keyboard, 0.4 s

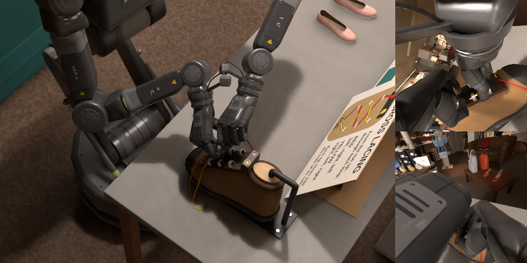R 121 1465 898, 63 73 -29, -46 5 -89, 0, tips 18 38 106, 19 52 108, 7 45 63, -10 43 56, -22 42 51. L 140 1422 888, 17 84 -51, 69 26 67, 6, tips 18 -32 106, 18 -62 108, 6 -43 74, -10 -40 66, -22 -39 59. Base. Camera 1591, 3 84 55, 100 -3 0

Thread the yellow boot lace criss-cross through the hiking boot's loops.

R> d6 r3 s2 k3 e3 l10 L> d2 f19 s7 k3 l7
